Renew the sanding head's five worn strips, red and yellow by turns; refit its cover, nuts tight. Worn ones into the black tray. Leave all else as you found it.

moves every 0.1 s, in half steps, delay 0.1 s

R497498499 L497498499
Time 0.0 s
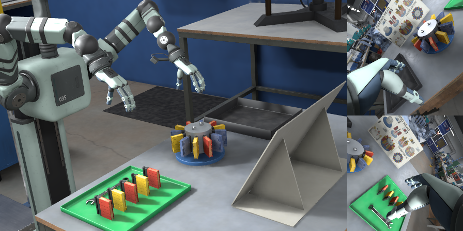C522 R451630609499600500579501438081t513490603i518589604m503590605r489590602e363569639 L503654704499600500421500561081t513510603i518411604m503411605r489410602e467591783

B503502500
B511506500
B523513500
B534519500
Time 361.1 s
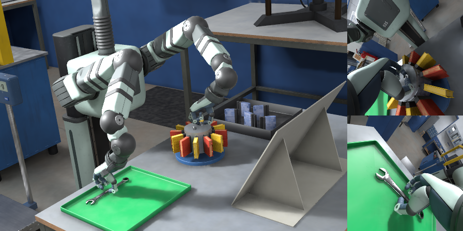C522 R433693591501600500424501565015t514520591i514559591m506537562r492534555e458603628 L512668648500600500595500470005t515472588i515447592m506463553r492465548e513597704

R499506503 L513402525499464498500t499506502i499493500m500500504r500501503
Ri500500501 L527410547499434498500t499505501i499495500m500501506r500501505
R499504503t501500500 L537434562500408500500m500501506r500501505
L544460569501394502500m500500505r500500504e532468646
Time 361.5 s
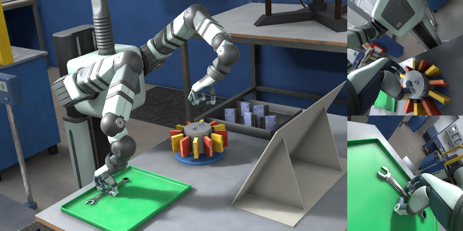C522 R433695591501600500424501565015t513520591i514559590m506537562r492534555e458604627 L516651653501600499600499498013t514478590i514442592m506464557r492466551e516587718

Ri500500502 L545478571500392500500e521484648
L545490571502392499500t500501501r500500502e508492642
Ri499501502 L544494569502392499500e496498631
L545498566499392498500m499500501
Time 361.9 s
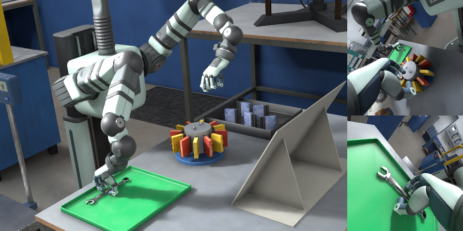C522 R433695591500600500424500565015t514520590i515558591m506537562r492534555e458604627 L526645668500600500571500570014t514479590i514441592m506464561r492466555e521582750

Ri499502502 L545500566499392498500
L545500566499392498500e477512586
L545500566502392499500e494530568
Ri499503502 L545504566502392499500e512540545
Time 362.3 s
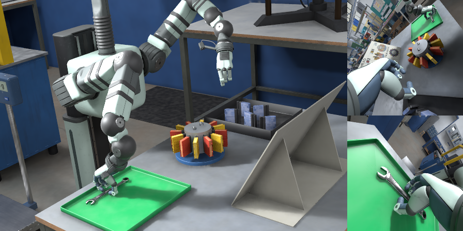C522 R433695591500600500424500565015t514520591i514558591m506537562r492534555e458604627 L535646682499600499498500600015t514480591i514441592m505464562r492466555e517583773

L544510565501396497500e518534521
L533518552501418497500e514514500
Ri499503503 L522522534502444499500e507498488
L510514515502470499500
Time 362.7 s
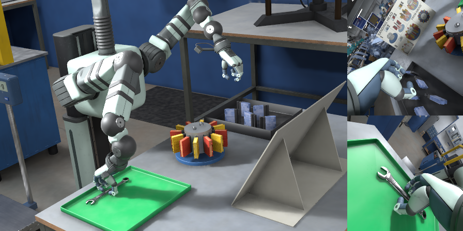C522 R433695591500600500424500565015t514520591i514558591m506537562r492534555e458604627 L544648696500600499432500573015t514480591i514441592m505464562r492466555e519590780

hold
hold
Ri499504502
hold
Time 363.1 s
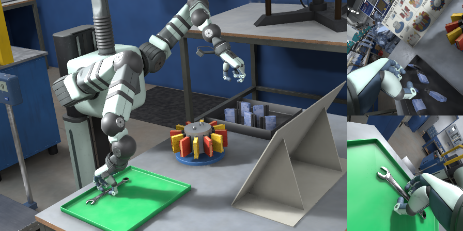C522 R433694591500600500424500565015t514520591i514558591m506537562r492534555e458604627 L546650698500600500423500564015t514480591i514441592m505464562r492466555e519590779

hold
hold
Ri499504503 L496498498
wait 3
Rt500504500i500498501
Rt500505500i500495501
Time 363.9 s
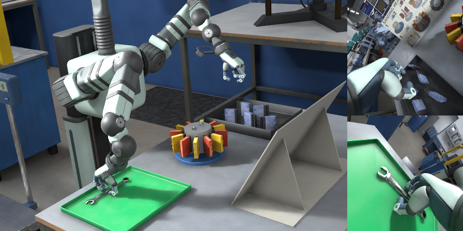C522 R433694591500600500424500565015t514520591i514558591m506537562r492534555e458604627 L546650698500600500423500564015t514480591i514441592m505464562r492466555e519589778

hold
Rt500503500i500495501
Ri500496501 L499500498
Ri500496501
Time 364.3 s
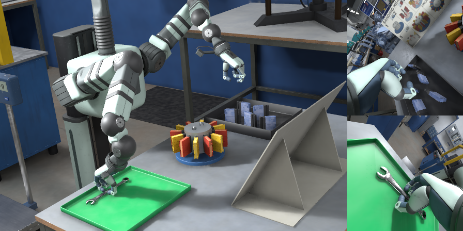C522 R433695591500600500424500565008t514525591i515553591m506537562r492534555e458604627 L546650698500600500423500564015t514480591i514441592m505464562r492466555e519589778

Rt500502500i500496501
Rt500503500i500498501 L497498499
Rt500499499i500499500
Rt500502499i500498499m500500499r500500499
Rt501504498i501495498m500500497r500500497
Rt501505498
